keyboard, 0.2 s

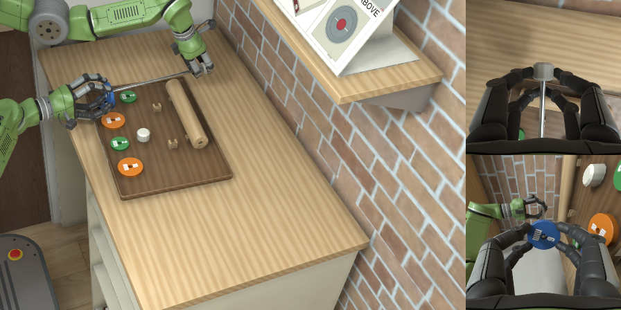R -199 1156 1342, 87 1 50, 0 100 0, 39, tips 18 -27 146, 18 28 146, -18 28 146, -18 -27 146. L 47 1157 1483, 34 92 20, 51 0 -86, 26, tips 18 21 146, 18 -21 146, -18 -5 145, -18 4 145. Base. Camera 1272, 8 71 70, 99 -12 0

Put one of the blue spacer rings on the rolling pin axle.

R> d4 r1 w2 x15 index 0 0 1 L> x15
